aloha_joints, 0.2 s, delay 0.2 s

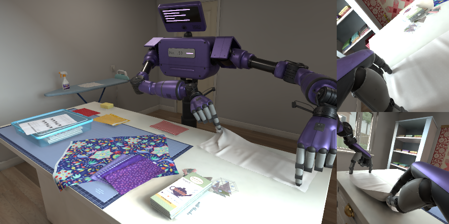R joints 66 -17 -92 82 3 -51 96, 558 555 76, 11 62 -78, 78 43 45, 0, tips 27 82 214, 28 106 217, 12 79 110, -17 75 98, -39 73 89. L joints 29 80 -26 62 -80 54 149, 683 1024 24, 0 0 -100, -100 3 0, 98, tips 26 3 218, 26 -167 220, 10 -76 130, -17 -70 116, -38 -68 104. Torso joints 507. Camera 1711 1101 591, -74 -59 -32, -62 79 -2
[0.510, 1.390, -0.453, 1.085, -1.404, 0.936, 2.594, 0.58, 0.026, 0.003, 0.218, 0.026, -0.167, 0.220, 0.010, -0.076, 0.130, -0.017, -0.070, 0.116, -0.038, -0.068, 0.104, 1.153, -0.300, -1.603, 1.434, 0.059, -0.884, 1.680, 0.00, 0.027, 0.082, 0.214, 0.028, 0.106, 0.217, 0.012, 0.079, 0.110, -0.017, 0.075, 0.098, -0.039, 0.073, 0.089, 0.507]

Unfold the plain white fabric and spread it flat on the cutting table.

[0.500, 1.391, -0.452, 1.086, -1.396, 0.922, 2.587, 0.57, 0.026, 0.001, 0.217, 0.026, -0.167, 0.219, 0.010, -0.077, 0.130, -0.018, -0.070, 0.115, -0.037, -0.068, 0.104, 1.099, -0.288, -1.604, 1.433, 0.033, -0.856, 1.626, 0.00, 0.030, 0.100, 0.206, 0.031, 0.087, 0.210, 0.012, 0.079, 0.110, -0.018, 0.076, 0.097, -0.038, 0.073, 0.089, 0.506]
